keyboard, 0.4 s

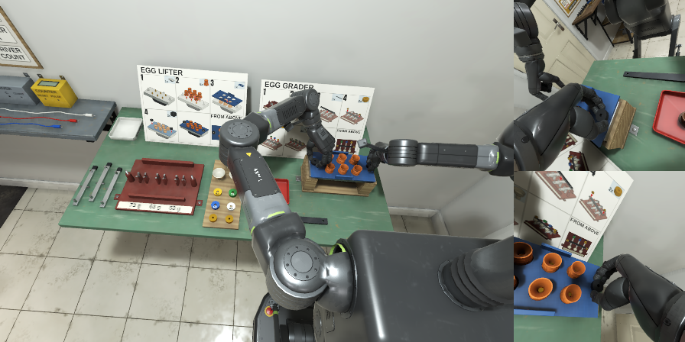R 438 717 550, -1 100 1, 36 0 93, 20, tips 15 31 124, 24 66 125, 6 65 124, -11 43 56, -22 41 51. L 239 717 565, 0 100 0, -73 0 68, 19, tips 15 -30 124, 23 -65 125, 6 -63 125, -10 -43 56, -22 -42 51. Base. Camera 842, 4 81 58, 100 -4 0

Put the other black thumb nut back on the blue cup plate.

R> a1 f1 w2 e51 x15 thumb 1 0 0 index 0 -1 -1 L> d1 w1 e51 x15 thumb -1 2 1 index 0 -1 1
